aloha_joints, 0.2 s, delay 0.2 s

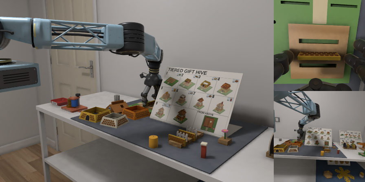R joints 34 93 77 65 99 -70 -148, 923 -15 53, 6 14 -99, 100 -5 5, 96, tips 0 -61 176, 30 71 178, 0 58 178, -30 -25 119. Torso joints 661. Camera -246 -942 443, 73 65 -22, 66 -75 -2
[0.595, 1.616, 1.339, 1.127, 1.728, -1.218, -2.591, 0.63, 0.000, -0.061, 0.176, 0.030, 0.071, 0.178, 0.000, 0.058, 0.178, -0.030, -0.025, 0.119, 0.661]

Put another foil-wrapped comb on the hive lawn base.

[0.637, 1.564, 1.379, 1.207, 1.738, -1.267, -2.511, 0.63, 0.000, -0.062, 0.176, 0.030, 0.071, 0.178, 0.000, 0.058, 0.178, -0.030, -0.025, 0.120, 0.661]
